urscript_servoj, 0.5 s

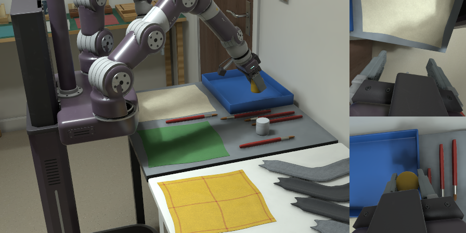R joints -22 54 -13 95 -27 16 40, 606 5 87, 49 6 -87, 12 -99 -1, 44. L joints 43 0 28 114 14 50 -143, 282 337 144, 0 -26 -97, -100 0 0, 94. Torso joints 642. Base. Camera -84 -1514 766, 22 87 -43, 96 -26 -5
servoj([-0.3889, 0.9434, -0.2227, 1.6622, -0.4686, 0.2847, 0.6940]) # right
rq_move(135) # right
servoj([0.7481, -0.0075, 0.4830, 1.9815, 0.2487, 0.8762, -2.4945]) # left
rq_move(0) # left
set_torso([0.642])
set_base([0.000, 0.000, 0.0000])

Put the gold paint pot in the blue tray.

servoj([-0.4453, 1.2824, -0.3070, 1.0535, -0.2192, 0.6080, 0.4248]) # right
rq_move(173) # right
servoj([0.7482, -0.0073, 0.4829, 1.9813, 0.2486, 0.8773, -2.4946]) # left
